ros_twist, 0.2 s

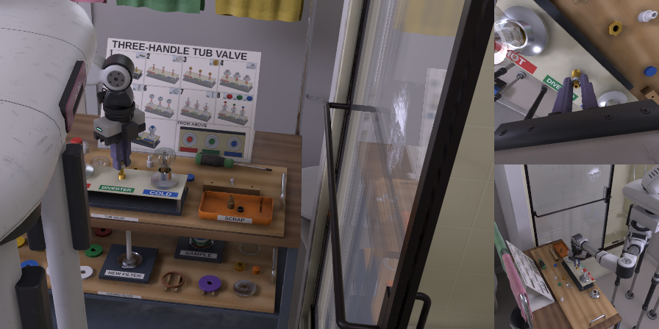R 585 -195 950, -1 1 -100, 71 -71 -1, 14. Base. Camera -644 -339 1700, 85 -10 -52, -8 -99 7

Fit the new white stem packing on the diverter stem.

twist: {linear: {x: 0.000, y: 0.000, z: -0.022}, angular: {x: 0.00, y: 0.00, z: 0.00}}
gripper: {position: 0.012}
cmd_vel: {linear: {x: 0.000, y: 0.000}, angular: {z: 0.00}}
